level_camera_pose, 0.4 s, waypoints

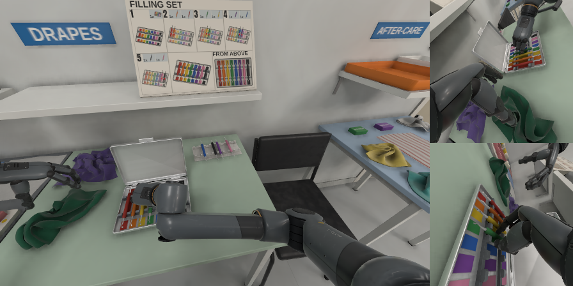R -232 513 322, -9 87 49, -98 -17 10, 4, tips 17 32 124, 25 60 126, 6 45 63, -14 43 56. L -484 411 277, 1 100 -1, -73 0 -69, 94, tips 17 9 123, 29 -102 125, 6 -102 125, -18 -102 121. Base. Head -8 38. Camera 1322, 0 62 79, 100 0 0
R442628331491587549402483510004t500500500i500500500m500500500r500500500 L379603319501600499427500431094t500500500i500500500m500500500r500500500 B500500500 E500500

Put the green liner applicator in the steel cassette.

R442626331490587549402483510005t501499500i500502500m500499505r500499504
